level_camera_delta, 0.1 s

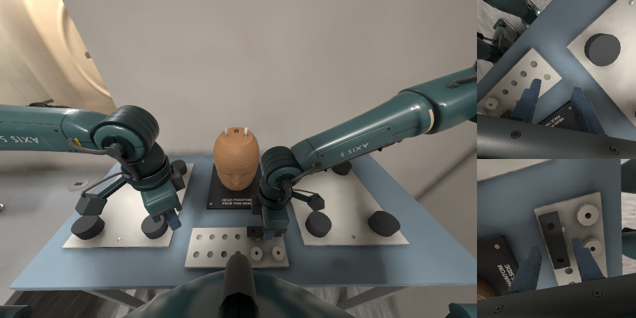R 74 403 207, 0 100 0, -1 0 -100, 43. L -149 323 190, 0 100 0, -57 0 82, 42. Base. Head 0 40. Camera 460, 0 64 76, 100 0 0

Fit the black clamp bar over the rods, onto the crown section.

R499500500500500500500 L499500500500500500500 B500501502
